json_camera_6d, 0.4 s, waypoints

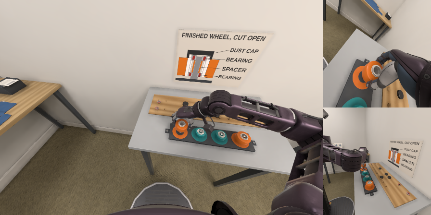R 91 77 495, 0 66 75, -90 -32 28, 52, tips 13 5 104, 20 70 105, 6 69 105, -9 35 47, -18 35 42. Base. Camera 1361, 0 -66 -75
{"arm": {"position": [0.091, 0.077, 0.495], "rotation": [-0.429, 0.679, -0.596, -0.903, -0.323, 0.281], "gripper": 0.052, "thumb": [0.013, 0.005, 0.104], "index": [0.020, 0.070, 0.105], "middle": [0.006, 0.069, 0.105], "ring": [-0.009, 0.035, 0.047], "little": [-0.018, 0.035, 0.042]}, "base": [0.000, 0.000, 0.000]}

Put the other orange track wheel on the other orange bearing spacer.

{"arm": {"position": [0.091, 0.086, 0.506], "rotation": [-0.429, 0.679, -0.596, -0.903, -0.323, 0.281], "gripper": 0.037, "thumb": [0.014, 0.023, 0.103], "index": [0.019, 0.060, 0.104], "middle": [0.005, 0.061, 0.103], "ring": [-0.009, 0.036, 0.046], "little": [-0.018, 0.034, 0.043]}, "base": [0.000, 0.000, 0.000]}
